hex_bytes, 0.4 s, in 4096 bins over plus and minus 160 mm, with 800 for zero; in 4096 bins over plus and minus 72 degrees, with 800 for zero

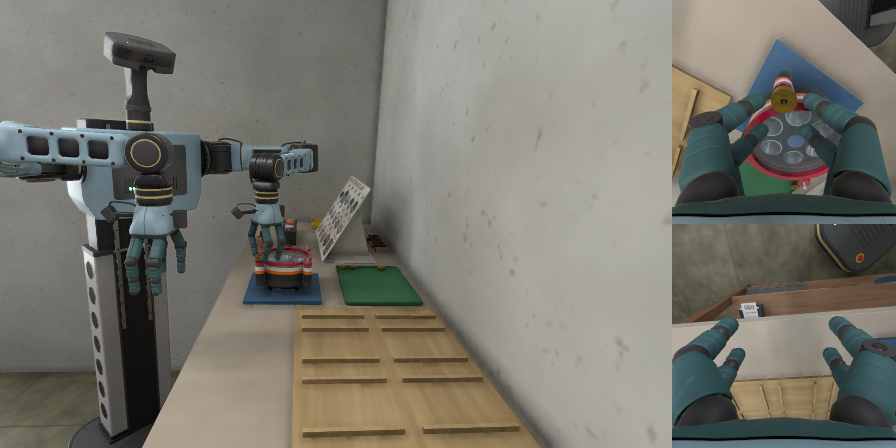R -307 260 634, 2 100 -1, -1 1 100, 87, tips 19 -52 131, 19 52 131, -19 52 131, -19 -52 131. L -165 298 915, 0 100 0, -61 0 79, 35, tips 19 26 131, 19 -25 131, -19 -25 131, -19 25 131. Base. Camera 422, 1 23 97, 100 -5 0

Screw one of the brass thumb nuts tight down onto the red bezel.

80080080080080080036F8008008008008008008008008008008008008588B77FB7F880225CB0A800800800800800800800800800800800800800800800
